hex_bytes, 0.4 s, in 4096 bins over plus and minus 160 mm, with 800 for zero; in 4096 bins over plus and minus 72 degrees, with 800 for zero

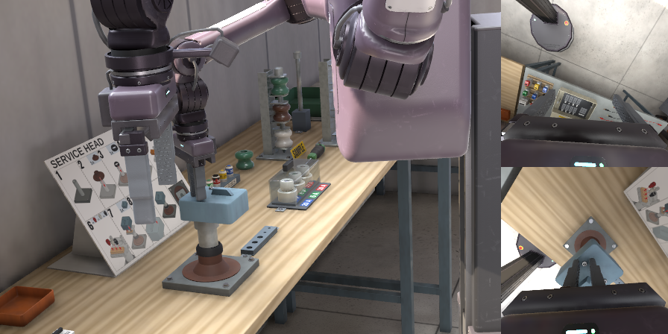R -154 562 1643, 0 100 0, -45 0 89, 18. L -123 283 840, 0 100 0, -9 0 -100, 110. Base. Camera 1590, -2 30 95, 100 8 0

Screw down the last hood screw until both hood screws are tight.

8087FE805800806253D62800800800800800800000800800800
